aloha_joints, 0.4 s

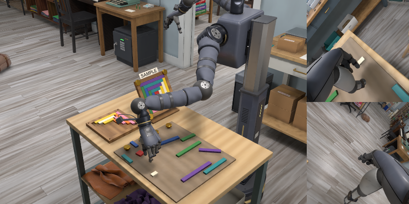R joints 111 11 -86 111 -104 97 -81, 438 54 341, 0 0 -100, 100 0 0, 96, tips 15 -12 123, 21 106 124, 4 106 125, -13 107 122, -28 104 102. L joints -47 50 70 64 26 -95 94, -20 820 68, 4 -3 -100, 93 -38 4, 18, tips 15 -24 124, 15 -71 125, 6 -43 74, -10 -40 66, -22 -39 59. Torso joints 727. Base. Camera -774 1639 992, 57 -65 -51, -76 -65 -2
[-0.828, 0.880, 1.219, 1.114, 0.459, -1.663, 1.649, 0.19, 0.015, -0.024, 0.124, 0.015, -0.071, 0.125, 0.006, -0.043, 0.074, -0.010, -0.040, 0.066, -0.022, -0.039, 0.059, 1.940, 0.194, -1.493, 1.945, -1.817, 1.690, -1.416, 1.00, 0.015, -0.012, 0.123, 0.021, 0.106, 0.124, 0.004, 0.106, 0.125, -0.013, 0.107, 0.122, -0.028, 0.104, 0.102, 0.727, 0.000, 0.000, 0.000]

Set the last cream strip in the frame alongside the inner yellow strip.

[-0.730, 0.979, 1.168, 0.729, 0.402, -1.552, 1.716, 0.19, 0.015, -0.023, 0.124, 0.015, -0.070, 0.125, 0.006, -0.043, 0.074, -0.010, -0.040, 0.066, -0.021, -0.039, 0.059, 1.939, 0.195, -1.493, 1.945, -1.816, 1.690, -1.417, 1.00, 0.015, -0.012, 0.123, 0.021, 0.106, 0.124, 0.004, 0.106, 0.125, -0.013, 0.107, 0.122, -0.028, 0.104, 0.102, 0.728, 0.000, 0.000, 0.000]
